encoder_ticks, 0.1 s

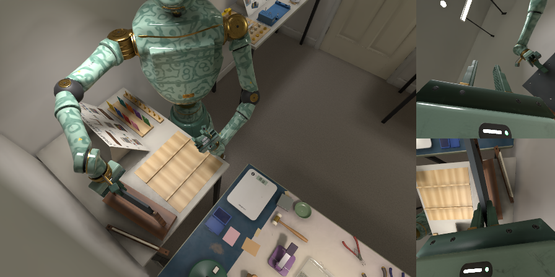R joints 103 42 -101 61 -102 90 -56, 620 -324 295, 17 18 -97, 74 -68 0, 8. L joints 48 13 -87 63 10 109 65, 449 -3 288, 16 -43 89, 32 -83 -46, 36. Torso joints 380. Base. Camera 960 -72 1156, -49 10 -87, 21 98 0
3218,2522,900,2747,890,3067,1414,8,2593,2200,1057,2760,2159,3290,2785,36,380,0,0,2048

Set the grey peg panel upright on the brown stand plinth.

3163,2521,907,2743,890,3010,1430,0,2593,2200,1057,2760,2158,3291,2785,36,380,0,0,2048
